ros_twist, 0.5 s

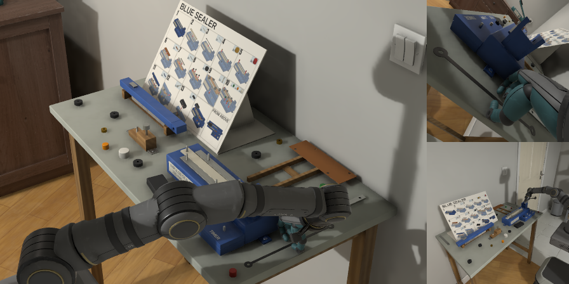R 572 -79 -3, 0 2 -100, 7 100 2, 8, tips 14 24 90, 15 53 91, 5 36 62. Base. Camera -207 -973 1018, 46 71 -54, 84 -54 0

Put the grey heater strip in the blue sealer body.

twist: {linear: {x: 0.000, y: 0.000, z: 0.000}, angular: {x: 0.00, y: 0.00, z: 0.00}}
gripper: {position: 0.003}
thumb: {thumb_x: 0.001, thumb_y: -0.002, thumb_z: 0.001}
index: {index_x: 0.000, index_y: 0.004, index_z: 0.001}
middle: {middle_x: 0.000, middle_y: 0.000, middle_z: -0.001}
cmd_vel: {linear: {x: 0.000, y: 0.000}, angular: {z: 0.000}}
